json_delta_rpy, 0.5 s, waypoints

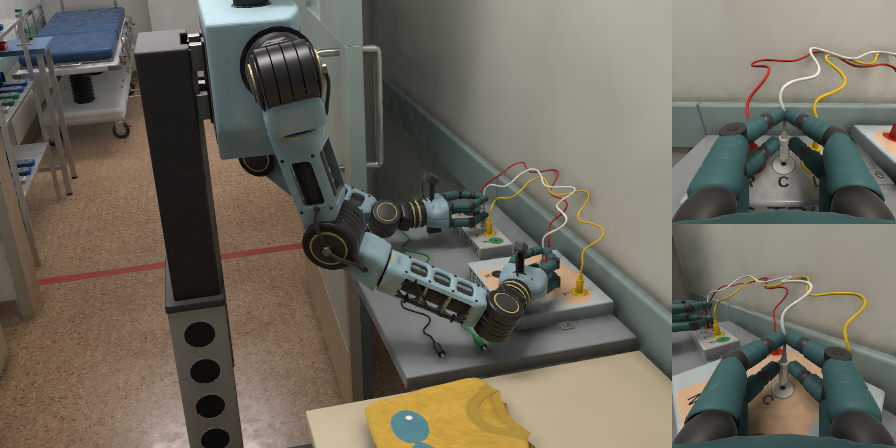R 539 -165 83, 70 71 0, 71 -70 5, 0, tips 19 -5 131, 19 9 132, -19 11 131, -19 -12 130. L 529 111 83, 100 1 0, 1 -100 0, 0, tips 18 7 131, 19 -6 132, -19 -11 131, -19 12 131. Base. Camera -62 -1286 750, 17 89 -42, 98 -21 -5

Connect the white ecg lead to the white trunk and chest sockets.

{"right": {"position": {"x": -1.0, "y": -0.6, "z": -10.0}, "rotation": {"roll": -0.1, "pitch": 0.1, "yaw": 0.0}, "thumb": {"thumb_x": 0.2, "thumb_y": 17.5, "thumb_z": -9.5}, "index": {"index_x": 0.0, "index_y": -27.0, "index_z": -15.5}, "middle": {"middle_x": 0.0, "middle_y": -23.7, "middle_z": -12.6}, "ring": {"ring_x": 0.0, "ring_y": 22.8, "ring_z": -12.2}}, "left": {"position": {"x": -0.3, "y": 0.2, "z": -9.7}, "rotation": {"roll": 0.0, "pitch": 0.1, "yaw": 0.0}, "thumb": {"thumb_x": 0.1, "thumb_y": -18.0, "thumb_z": -9.4}, "index": {"index_x": 0.0, "index_y": 26.7, "index_z": -15.7}, "middle": {"middle_x": 0.0, "middle_y": 24.1, "middle_z": -12.7}, "ring": {"ring_x": 0.0, "ring_y": -23.9, "ring_z": -12.0}}, "base": {"forward": 0.2, "left": 0.0, "turn_left": 0.0}}
